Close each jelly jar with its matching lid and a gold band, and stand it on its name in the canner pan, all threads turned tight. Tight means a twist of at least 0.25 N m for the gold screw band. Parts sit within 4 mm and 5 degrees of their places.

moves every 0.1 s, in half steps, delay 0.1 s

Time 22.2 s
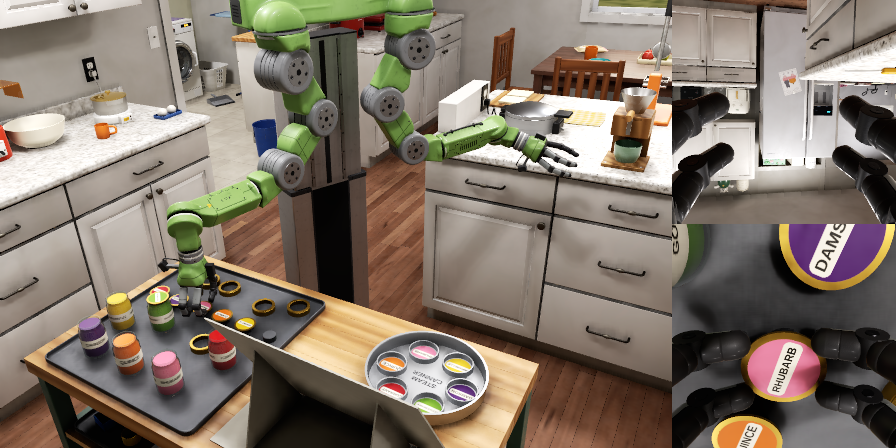C527 R405715559500600500516500599032t518475630i518523629m482527631r482473631e458644614 L675677677586534463540500592067t518542647i518458647m482458647r482542647e549655673

R500442498
R499412486500502500500
R499396472500504500500t500501500i500498499r500505498
R496396446500504500500m500495498r500506498
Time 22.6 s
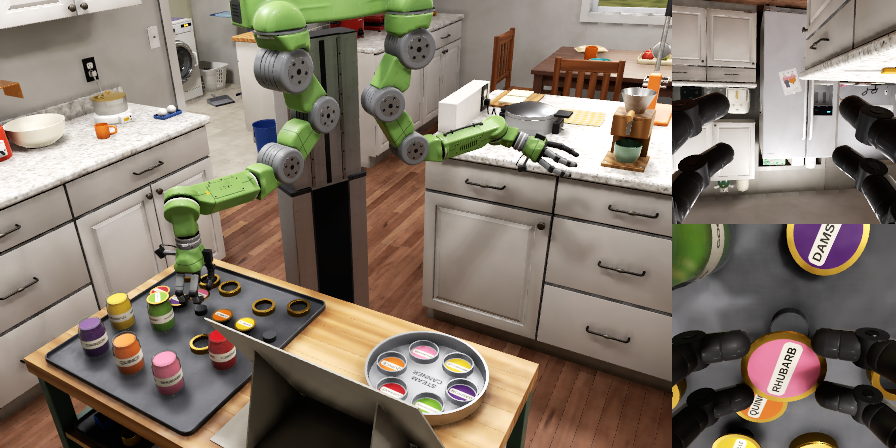C527 R405700556500600499517501598032t518475630i518523629m482526631r482473631e457639613 L675677677586535463540500592067t518542647i518458647m482458647r482542647e549655673

R495410424502504498500i500497499e461472442
R495434400502504498500e453476424
R495458386500504498500t500499500i500499500m500497499r500504499e454482414 Le500496500
R495480380500504500500e456480408
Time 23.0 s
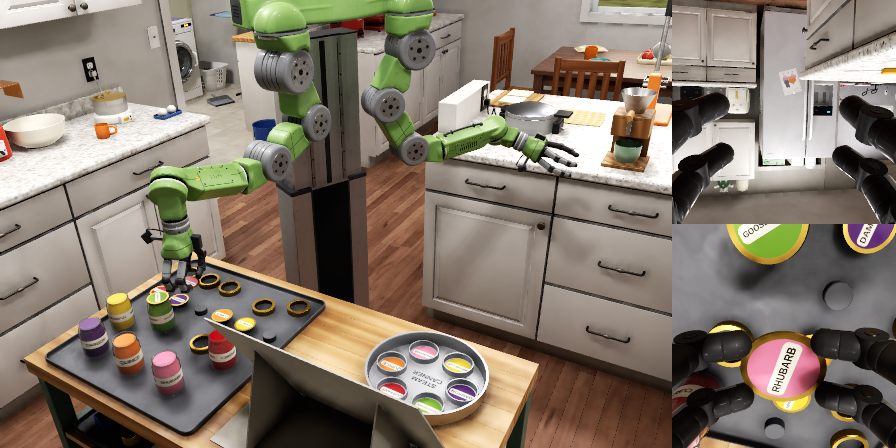C527 R404685537500600500520500598031t518475630i518522629m482526630r482473631e448634599 L675677677586534463540500592067t518542647i518458647m482458647r482542647e549655673

R496492378500506500500t500500499m500496499r500505498
R496498378t500501500i500498500r500506498
R496498378496504500500m500495498
R495500380496504502500
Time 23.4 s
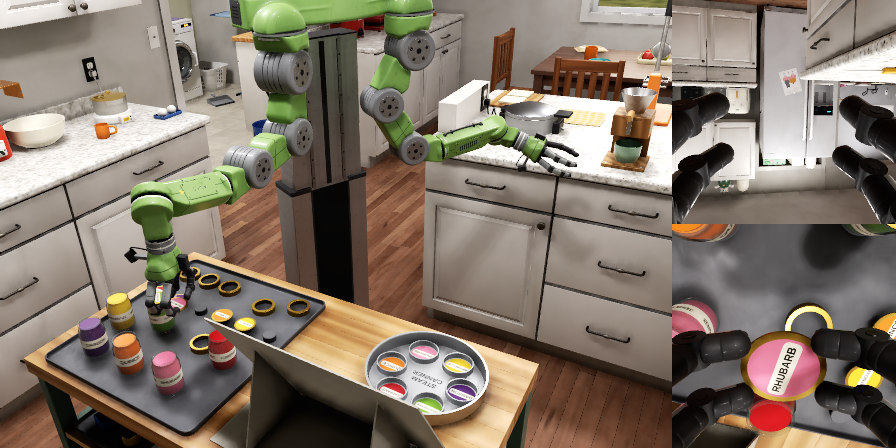C527 R403685512501600502523498597032t518475630i518523629m482526631r482473631e440628578 L675677676586534463540500592067t518542647i518458647m482458647r482542647e549655673

R497502384496504502500
R496508404496504502500
R497514434
R499512468
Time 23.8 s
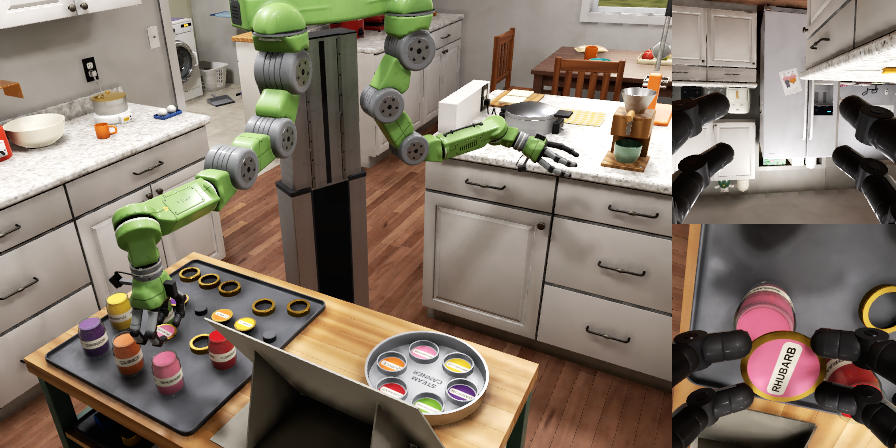C527 R402686492500600502526498597031t518475630i518523629m482526631r482473631e435620561 L675677676586534463540500592067t518542647i518458647m482458647r482542647e549655673

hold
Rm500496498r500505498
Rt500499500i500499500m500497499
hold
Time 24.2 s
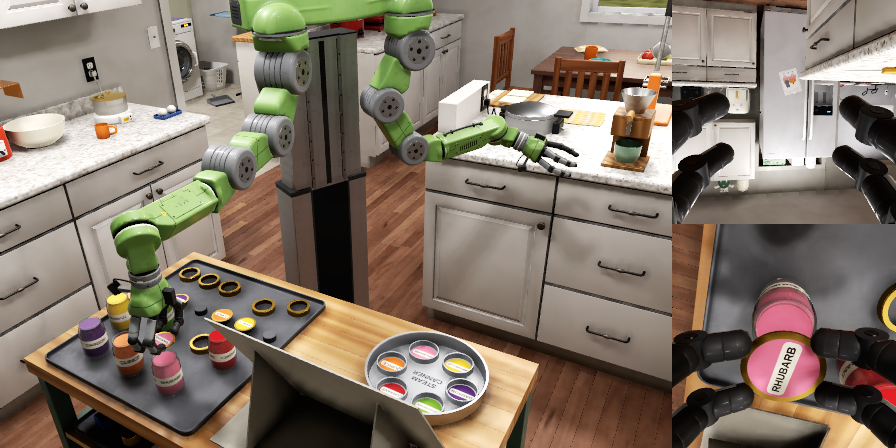C527 R402687491500600500526500597031t518475630i518522629m482526631r482473631e435620560 L675677677586534463540500592067t518542647i518458647m482458647r482542647e549655673

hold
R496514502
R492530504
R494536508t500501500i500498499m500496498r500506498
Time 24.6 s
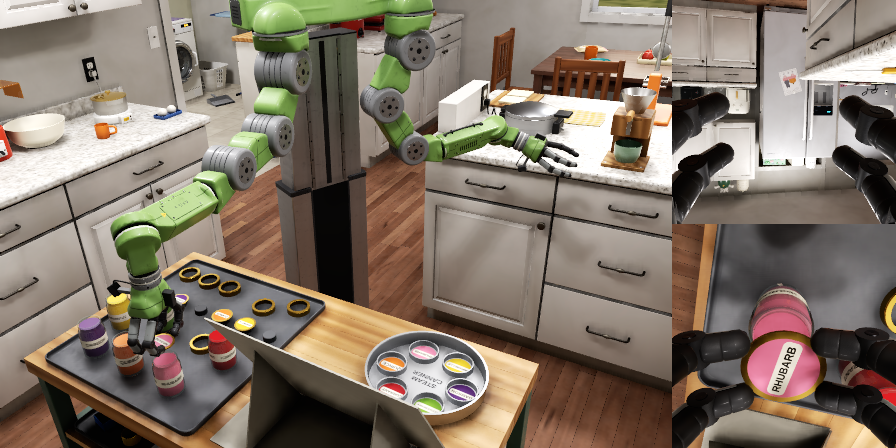C527 R401690491500600501526500597032t518474630i518523630m482526631r482473631e435621560 L675677676586535463540500592067t518542647i518458647m482458647r482542647e549655673

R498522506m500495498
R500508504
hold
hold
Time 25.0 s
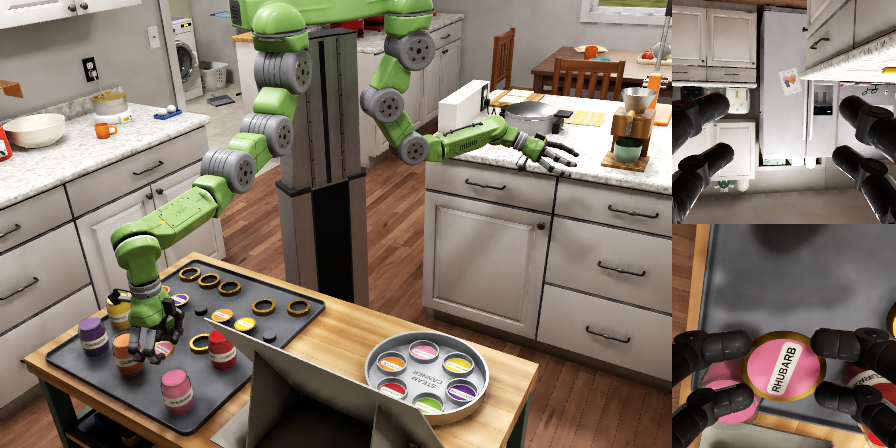C527 R401694491500600500526500597031t518475630i518522629m482526631r482473631e435622560 L675677676586534463540500592067t518542647i518458647m482458647r482542647e549655673

R502472500500506500500m500496498r500505498
R506446494500512500500t500499500i500499500m500497499
R523432471498518500500
R540440448500522500500
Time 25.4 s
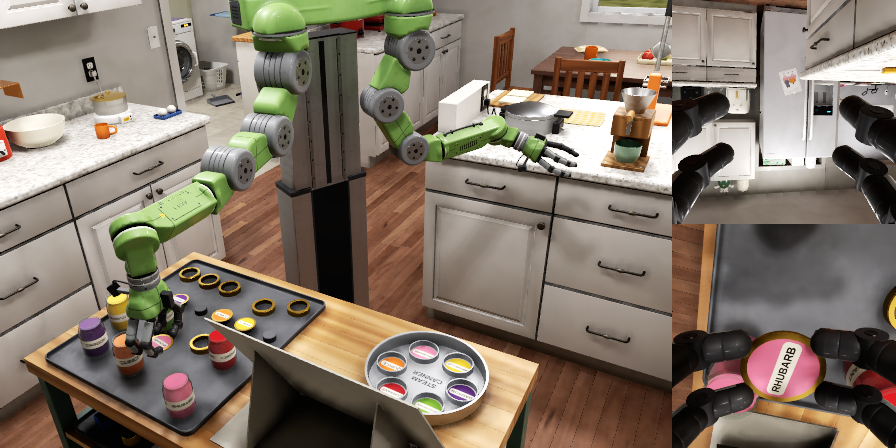C527 R403685489500600500533500594032t518475630i518523629m482526631r482473631e435619559 L675677676586534463540500592067t518542647i518458647m482458647r482542647e549655673

R545462438500522500500t500501499i500498499m500496498r500506498
R538486448500518500500m500495498
R523500473
Rt500501500
